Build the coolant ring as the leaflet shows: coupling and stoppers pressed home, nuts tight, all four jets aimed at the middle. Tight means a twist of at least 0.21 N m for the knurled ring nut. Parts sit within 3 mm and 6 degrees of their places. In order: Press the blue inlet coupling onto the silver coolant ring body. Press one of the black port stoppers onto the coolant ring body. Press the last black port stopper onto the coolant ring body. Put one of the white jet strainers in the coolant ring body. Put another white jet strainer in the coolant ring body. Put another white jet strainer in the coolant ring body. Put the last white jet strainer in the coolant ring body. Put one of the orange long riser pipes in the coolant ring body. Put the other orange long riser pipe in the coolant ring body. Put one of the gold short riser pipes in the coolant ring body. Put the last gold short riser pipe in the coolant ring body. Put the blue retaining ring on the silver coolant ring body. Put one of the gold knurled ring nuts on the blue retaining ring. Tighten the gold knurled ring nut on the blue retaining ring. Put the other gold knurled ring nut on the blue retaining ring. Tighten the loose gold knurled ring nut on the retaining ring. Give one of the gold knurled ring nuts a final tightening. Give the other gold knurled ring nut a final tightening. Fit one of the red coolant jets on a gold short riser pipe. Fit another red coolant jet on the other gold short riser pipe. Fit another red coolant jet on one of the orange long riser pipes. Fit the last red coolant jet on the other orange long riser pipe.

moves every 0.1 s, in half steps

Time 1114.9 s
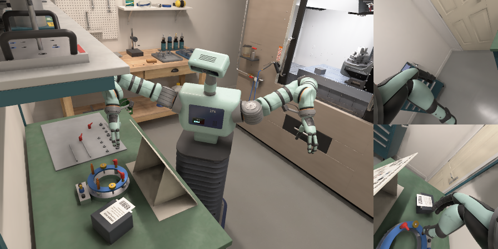C529 R431648477501600499510498401038t513514605i520565606m506565606e408612571 L628642471500600500480500598080t513510603i518411604m503410605e656609561

R433476579503536501500
R429492584502534499500
R428496582500534500500
R428498582503536501500
R431500583503536501500
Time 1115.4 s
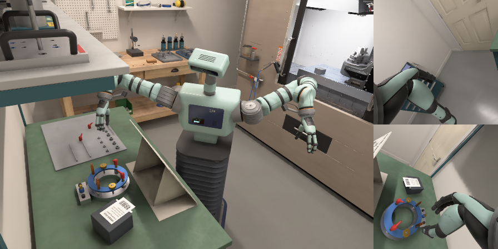C529 R412645499501600498476499403038t513514605i520565606m506565606e406623592 L627642472500600500480500598080t513510603i518411604m503410605e656609561

R431500583503536501500e508546562
R429498584503534501500e511546553
R429500584503534501500e515540553
R429500584503536501500e517530545
R428498582503536501500e518526542
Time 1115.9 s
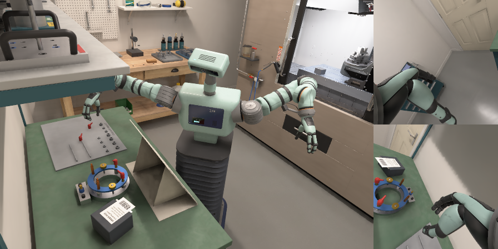C529 R393645521501600499445499416038t513514605i520565606m506565606e410634608 L627642472500600500480500598080t513510603i518411604m503410605e656609561

R428498582503536501500e519524540
R429498584503536501500e519520535
R429498584501534502500e519516531
R429498584501534502500e518512529
R429498584503536501500e513510520
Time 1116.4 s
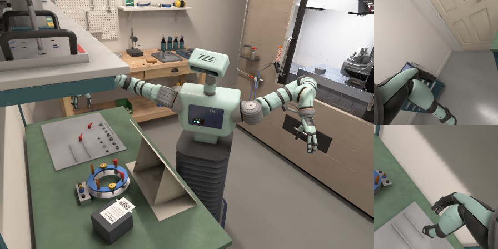C529 R373645543501600498421499439038t513514605i520565606m506565606e415640617 L627642472500600500480500598080t513510603i518411604m503410605e656609561

R431498583503536501500
R431500583503536501500
R433512577504536503500e508506511
R439528572502534504500e507514510
R459546550501530502500e513516516
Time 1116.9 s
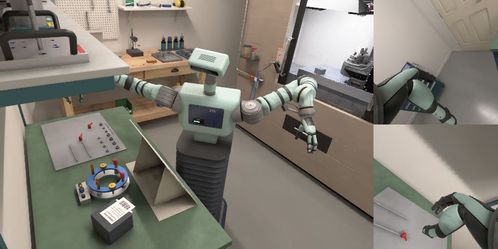C529 R354649565501600499405500469038t513514605i520565606m506565606e418642621 L627642472500600500480500598080t513510603i518411604m503410605e656609561

R478560527503526501500e520478525
R488570516503526501500e531434533
R496584509501530502500e526442522
R500596504501532502500e510476506
R501598502501532502500e500478496
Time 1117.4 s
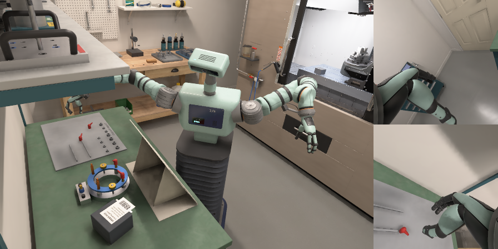C529 R351671569500600500400500497038t513514605i520565606m506565606e423633626 L628642472500600500480500598080t513510603i518411604m503410605e656609561

R500592500500530500500e491466482
R501582502500528500500e484466475
R501572502500524500500e481470469
R503558501498514501500
R503548501500506500500
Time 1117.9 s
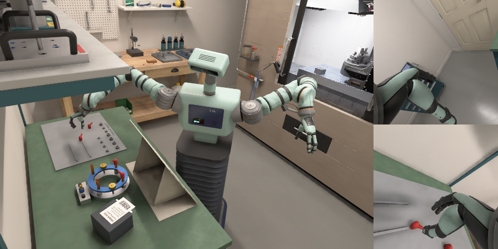C529 R351694569500600500402500520038t513514605i520565606m506565606e419626619 L627642472500600500480500598080t513510603i518411604m503410605e656609561

R501536502500502500500
R501526502
R501512502
hold
hold
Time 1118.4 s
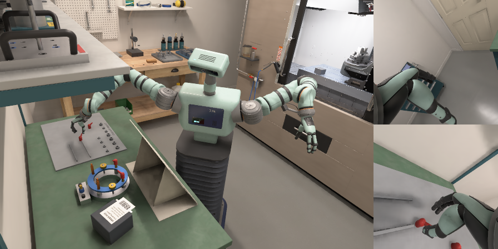C529 R351700569500600500402500521038t513514605i520565606m506565606e417626617 L627642472500600500480500598080t513510603i518411604m503410605e656609561

R503496501
hold
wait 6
R502512499t500504500i500496500m500496500e493492488
R502526499500502500500t500505499i500498499m500498499e488488477
R502530499t500510498i500496499m500496499e487488475
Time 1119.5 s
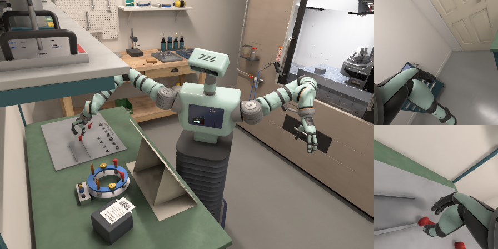C529 R351704569500600500402500522032t513518604i520562605m506562605e416624614 L627642472500600500480500598080t513510603i518411604m503410605e656609561

R502528499t500502500i500499500m500499500
R501524502t500504499i500497500m500497500
R501516502t500497501i500500501m500499501
R501506502
hold
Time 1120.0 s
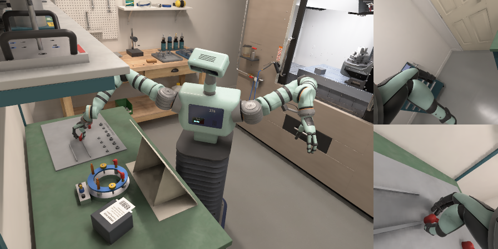C529 R351710569500600500402500522030t513519605i520561606m506560606e414624610 L627642472500600500480500598080t513510603i518411604m503410605e656609561

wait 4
R502496499
hold
hold
hold
Rt500506500i500493500m500494500
hold
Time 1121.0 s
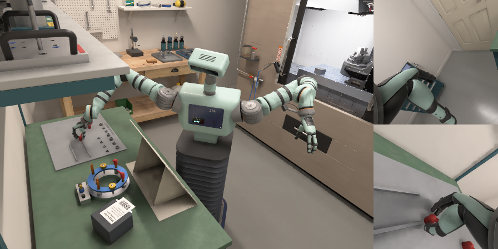C529 R351710568500600500402500522025t513521605i520558606m506558606e414624610 L627642472500600500480500598080t513510603i518411604m503410605e656609561

Ri500493500m500494500
Rt500505500i500493500m500494500
Rt500505500i500493500m500494500
Rt500503499i500493499m500498499
Ri500497499m500497499
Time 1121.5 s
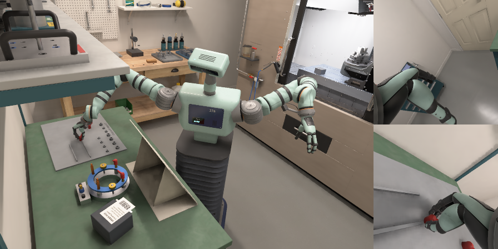C529 R351710568500600500402500522014t513524605i520550606m506552606e414624610 L627642472500600500480500598080t513510603i518411604m503410605e656609561

Rt500508498i499496499m499495498
Rt501514496i499495498m499493497
Rt501512497m499495498
Rm500495498
R501494502
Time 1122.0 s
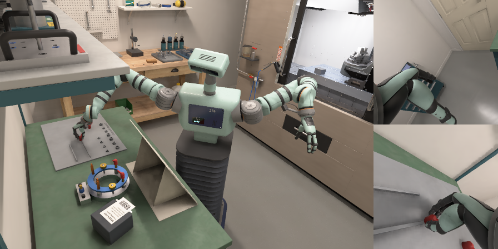C529 R351710568500600500402500522013t513525605i520549606m505551606e414624610 L627642472500600500480500598080t513510603i518411604m503410605e656609561

R501492502
R501480502
R501460502
R501448502
R503446501
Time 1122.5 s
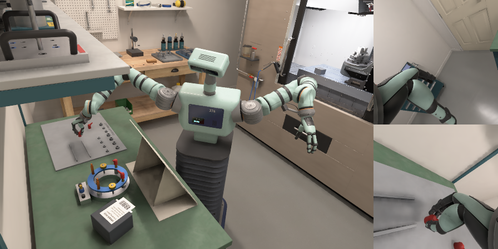C529 R351701568500600500402500522013t513525605i520549605m505551606e416623614 L627642472500600500480500598080t513510603i518411604m503410605e656609561

R503458501t502513496
Ri499495498m500494498
Rt502514496i499494498m500494497
hold
hold
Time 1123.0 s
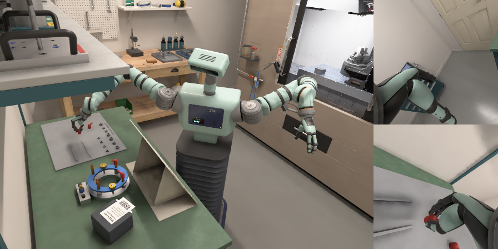C529 R351698568500600500402500522012t513526605i521549605m506551605e417622615 L627642472500600500480500598080t513510603i518411604m503410605e656609561

R501496502i498494498e502516508
Re503534519
Re502546521
Re504548520
Re506552520
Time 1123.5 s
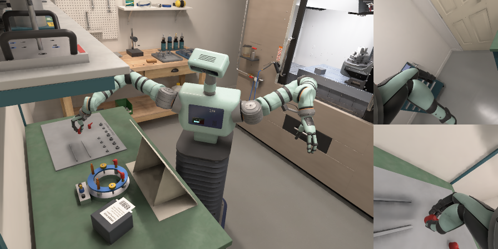C529 R351698569500600500402500522012t513526605i520550606m506551605e418631619 L627642472500600500480500598080t513510603i518411604m503410605e656609561

Re508558519
Re508562514
Re507560510
Re505540504
hold
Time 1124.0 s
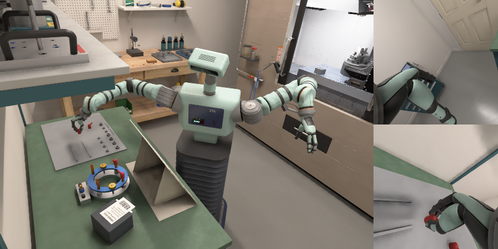C529 R351698568500600500402500522012t513526605i520550606m506551605e420645622 L627642472500600500480500598080t513510603i518411604m503410605e656609561

hold
hold
R503472501e502482504
R503448501e502462504
R505428493e500456500
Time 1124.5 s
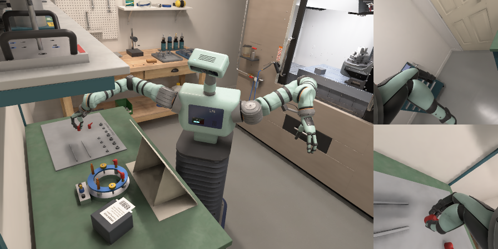C529 R351691568500600500402500522012t513526605i520550606m506551605e420642623 L627642472500600500480500598080t513510603i518411604m503410605e656609561

R510416481t501515495i499493497e494466492
R525428454
R543450427500502500500i499493498m499493498
R550474412
R554488405e467472443
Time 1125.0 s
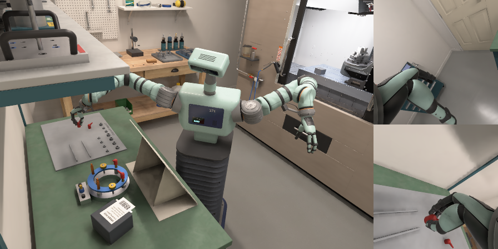C529 R361677551500600500403500523012t513526604i521550606m505552606e415632616 L627642472500600500480500598080t513510603i518411604m503410605e656608561

R555494404e468476436
R555496404500502500500e468472428
R555498404
R554496407
R554496407
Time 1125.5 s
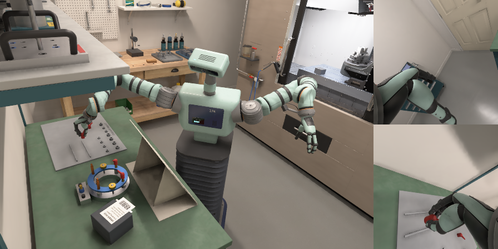C529 R375677524499600501403499524012t513526604i521550606m505552606e407624595 L627642471500600500480500598080t513510603i518411604m503410605e656609561

R556496406
R556496406
R554496407497502499500
R554496407
R554496407e518478395
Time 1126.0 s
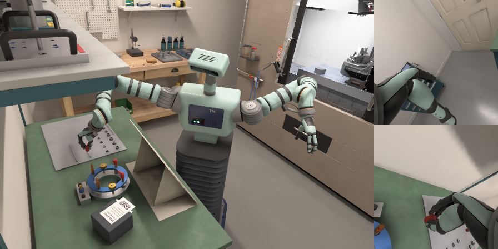C529 R390677497500600500403500525012t513526604i521550606m505552606e405619567 L627642471500600500480500598080t513510603i518411604m503410605e656609561

R554496407500500500500
R554496407
R554496410498500501500
R550496416
R544498426
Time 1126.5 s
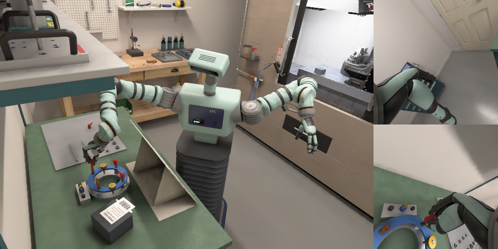C529 R405677472500600501403499525012t513526604i521550606m505552606e415615540 L628642471500600500480500598080t513510603i518411604m503410605e656609561

R539498434
R531500444498502501500
R525504454
R518510470
R510516485
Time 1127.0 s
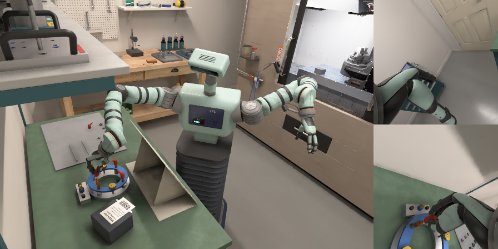C529 R412679459499600500404499526012t513526604i521550606m505552606e424618525 L628642471500600500480500598080t513510603i518411604m503410605e656609561

R503510496
hold
hold
hold
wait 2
Rt502514496i498492497m500493497
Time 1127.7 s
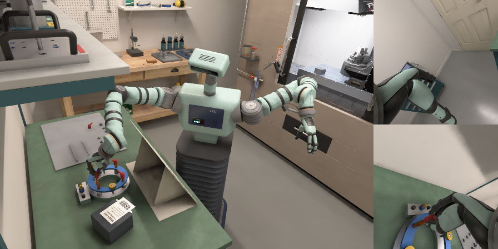C529 R412680458499600500404499526012t513526604i521550606m505552606e425619524 L628642471500600500480500598080t513510603i518411604m503410605e656609561

hold
hold
hold
Rt502513496i498494498m500494497
Rt502511497i499495498m500495498
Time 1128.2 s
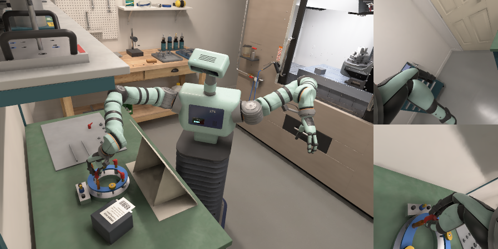C529 R412680458499600500404499526012t513526605i520549605m506551606e424619524 L628642471500600500480500598080t513510603i518411604m503410605e656609561

hold
hold
Rt501511497
hold
R499498503
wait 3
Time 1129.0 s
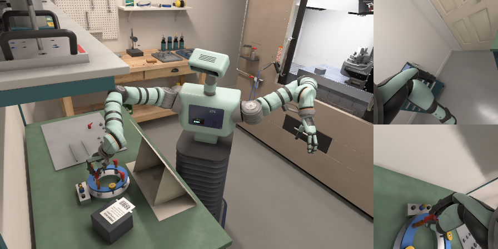C529 R412680458499600500404499526012t513526605i520550605m506551606e424619524 L628642471500600500480500598080t513510603i518411604m503410605e656609561

R498500501503502496500
R500504500503504494500
R500506500
R499506503
R499504503
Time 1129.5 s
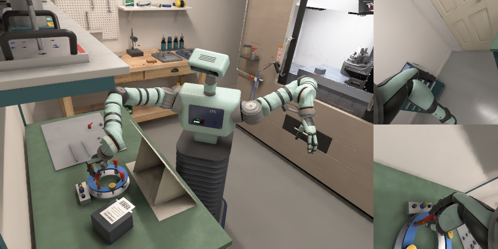C529 R412682458502600502404501528012t513526605i520550605m506551606e425620523 L628642471500600500480500598080t513510603i518411604m503410605e656609561

R499504503
R499506503
R501506502
R501506502
R499504503
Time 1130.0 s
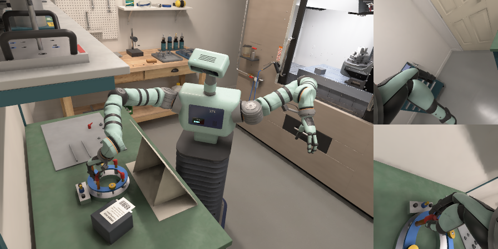C529 R412684458502600501404501528012t513526605i520550605m506551606e425621523 L628642471500600500480500598080t513510603i518411604m503410605e656609561

R499502503
hold
hold
hold
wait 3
Rt500506498i499497499m500498499
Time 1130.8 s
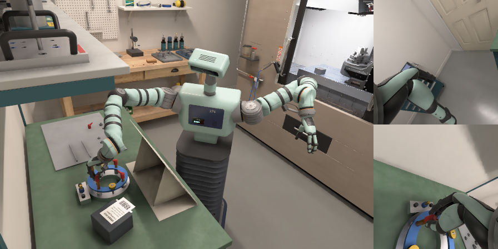C529 R412685458502600502404501528012t513526605i520550605m506551606e425622523 L628642471500600500480500598080t513510603i518411604m503410605e656609561

Rt500499500i500499500m500499500
Ri500501500m500501500
Rt500499500i500502500m500502500
Rt500498500i500503500m500503500
Rt500497500i500503500m500503500
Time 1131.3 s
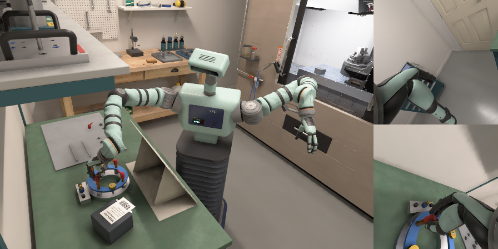C529 R412685458502600501404501528018t513523605i520552606m506554606e425622523 L628642471500600500480500598080t513510603i518411604m503410605e656609561

Rt500492500i500509500m500508500
Ri500510500m500508500
hold
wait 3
Rm500500499
hold
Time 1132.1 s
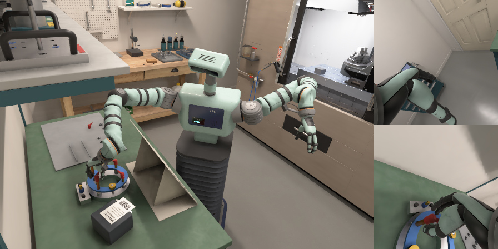C529 R412685458502600501404501528035t513516605i520563606m506563606e425622523 L628642471500600500480500598080t513510603i518411604m503410605e656609561

R501490502
R501480502
R500470504
R500464504
R499464503
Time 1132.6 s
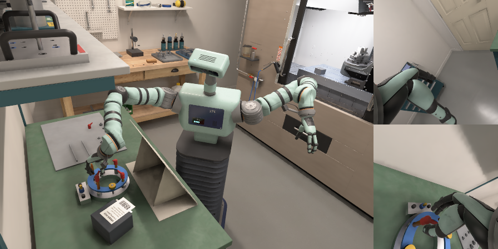C529 R412679458502600501404501528035t513516605i520563606m506563605e425619524 L628642471500600500480500598080t513510603i518411604m503410605e656609561

R499468503
R499478503
R499490503
hold
hold
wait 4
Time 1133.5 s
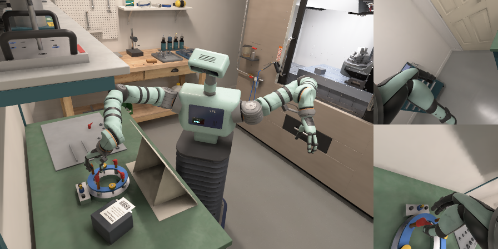C529 R412675458502600502404501528035t513516605i520563606m506563605e426617524 L628642471500600500480500598080t513510603i518411604m503410605e656609561

R490496524500492500500t500498500i500502500m500502500
R482496546500484500500
R474496566498478501500
R467498582498474501500
R462498591500470500500
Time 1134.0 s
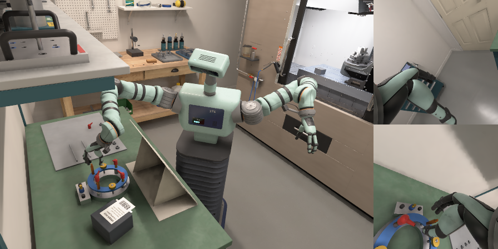C529 R407675471501600500401501512038t513514605i520564606m506564605e415615540 L628642471500600500480500598080t513510603i518411604m503410605e656609561

R462498593500468500500
R463498588500470500500
R467498579500474500500
R472498570502476499500
R476498561502480499500
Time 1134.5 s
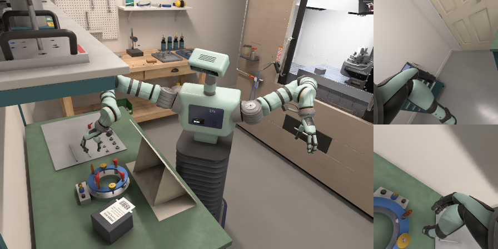C529 R398675494500600500401500484038t513514605i520565606m506564605e405619570 L627642472500600500480500598080t513510603i518411604m503410605e656609561

R481498549500484500500
R485498540500486500500
R492498523
R498496508
hold
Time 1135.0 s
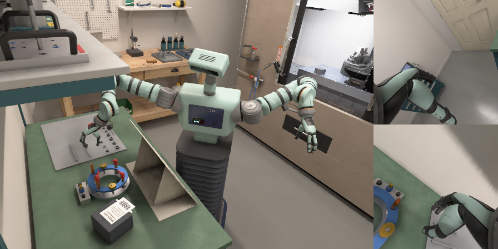C529 R394675502500600500403500475038t513514605i520565606m506564605e405621582 L627642472500600500480500598080t513510603i518411604m503410605e656609561

hold
hold
hold
hold
hold
hold
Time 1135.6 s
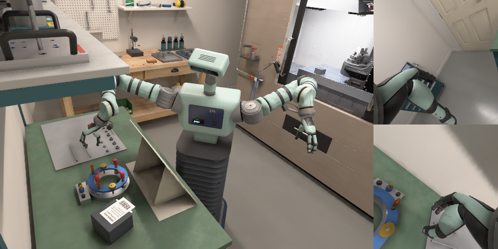C529 R394675502500600500403500475038t513514605i520565606m506564605e405621582 L627642472500600500480500598080t513510603i518411604m503410605e656609561

Re496506500
hold
Re496508500
hold
Re497504499
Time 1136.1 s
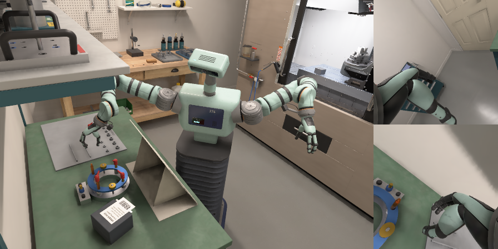C529 R394675502500600500403500475038t513514605i520565606m506564605e405622582 L627642472500600500480500598080t513510603i518411604m503410605e656609561

Re497506499
Re494516501
hold
Re495520498
Re493528499
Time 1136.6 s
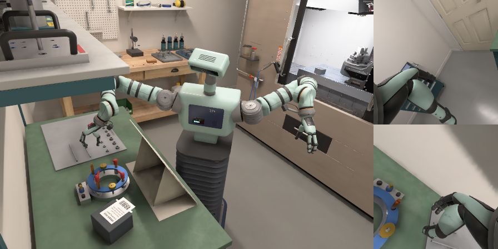C529 R394675502500600500403500475038t513514605i520565606m506564605e404625582 L627642472500600500480500598080t513510603i518411604m503410605e656609561

Re492534498
Re490542499
Re487562498
R501498502e487582489
Re493562490
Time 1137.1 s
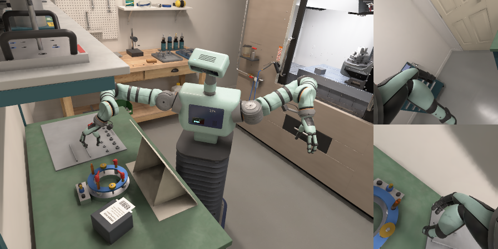C529 R394675502501600500403501475038t513514605i520565606m506564605e401640581 L628642472500600500480500598080t513510603i518411604m503410605e656609561

hold
hold
hold
R493500524
R483506545500496500500e504510550 Le499500498
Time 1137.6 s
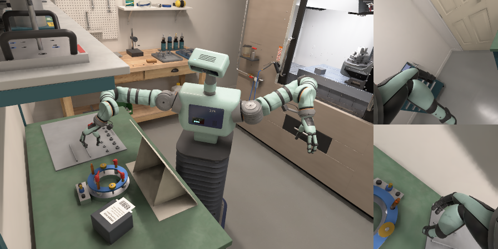C529 R393675504500600500403500475038t513514605i520565606m506564605e401642583 L627642471500600500480500598080t513510603i518411604m503410605e656609561

R477510562500486500500e506564562
R470512575500476500500e515610574
R464512585500468500500e530624572
R463514588501464502500e544622565
R465514587502464504500e551606552
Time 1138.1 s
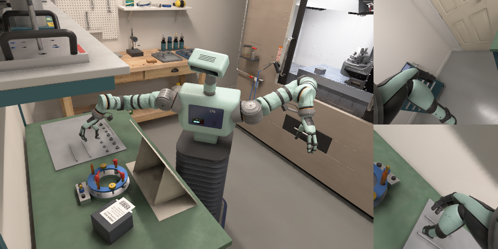C529 R385679524501600499412500452038t513514605i520565606m506564605e408669602 L627642472500600500480500598080t513510603i518411604m503410605e656609561

R466514589503464501500e552590542
R466514589503462501500
R466514584501462502500
R466514584501462502500e537542519
R466514584503462501500e528530514
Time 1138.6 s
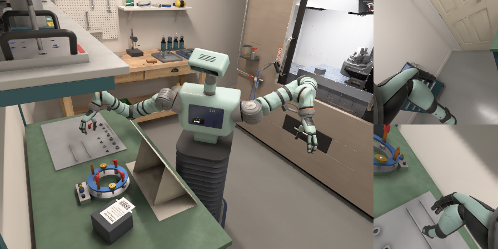C529 R375683548500600499434499425038t513514605i520565606m506564605e421688611 L627642472500600500480500598080t513510603i518411604m503410605e656609561

R466514584502462499500e519516515
R466514584500462500500e513504516
R466514584501462502500e506494515
R466514584503462501500e499486514
R468514583502462499500e491478514
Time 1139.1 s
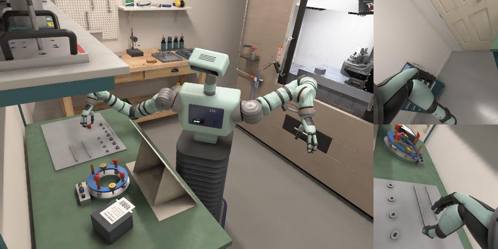C529 R366688572500600499465499406038t513514605i520565606m506564605e424689615 L627642472500600500480500598080t513510603i518411604m503410605e656609561

R468512583500462500500
R465512582501462502500
R465512582503462501500e482446521
R469514578503464501500e479440520
R473514569501470502500e480442513
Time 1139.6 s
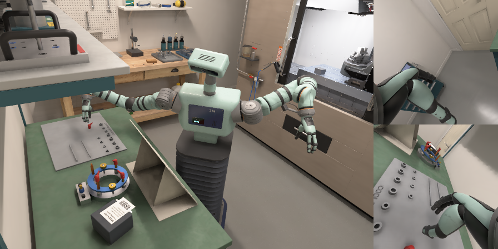C529 R356692595500600499501499400038t513514605i520565606m506564605e419676620 L627642472500600500480500598080t513510603i518411604m503410605e656609561

R477518555501480502500
R483524541503488501500
R492528523e493488499
R498526508
R499514503
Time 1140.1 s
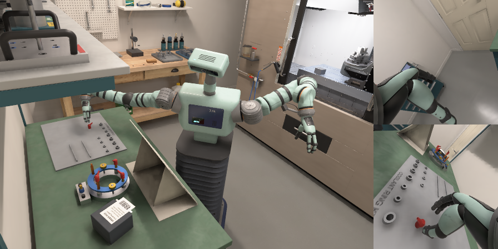C529 R352699605500600500512500401038t513514605i520565606m506564605e416670620 L627642472500600500480500598080t513510603i518411604m503410605e656609561

R502502499
R502498499
hold
hold
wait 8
R504496498
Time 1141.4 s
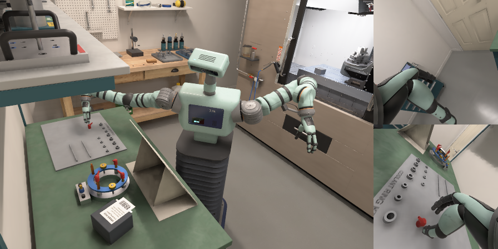C529 R352700605500600500511500401038t513514605i520565606m506564605e416671620 L627642472500600500480500598080t513510603i518411604m503410605e656609561

hold
hold
hold
R503512501500502500500t500502500i500499500
R503526501500504500500t500506499i499497499m499498499
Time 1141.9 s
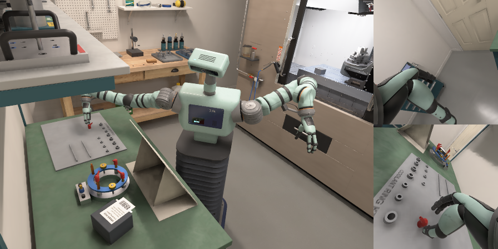C529 R353703604500600500510500401038t513514605i520564606m506564605e417672620 L627642472500600500480500598080t513510603i518411604m503410605e656609561

R502530499t500503500i500497500m500498500
R502528499t500503500i500498500m500499500
R502522499t500507499i500496500m500497500
R503516501t500501500i500499500m500500501
R503506501t500505499i500497500m500497500
